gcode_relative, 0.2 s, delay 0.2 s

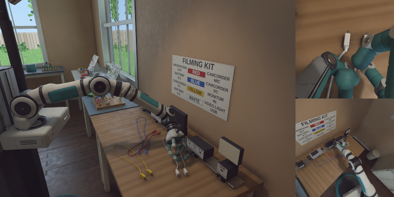R 798 -120 54, 17 -80 -57, -67 33 -66, 24, tips 0 20 115, 26 -8 108, 11 15 147, 13 -17 85, -18 -6 146. Base. Camera 584 -864 649, 6 94 -34, 100 -7 -2

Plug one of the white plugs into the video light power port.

G91 G1 X1.7 Y-8.8 Z-12.8 A0.0 B0.0 C0.0 S29.5
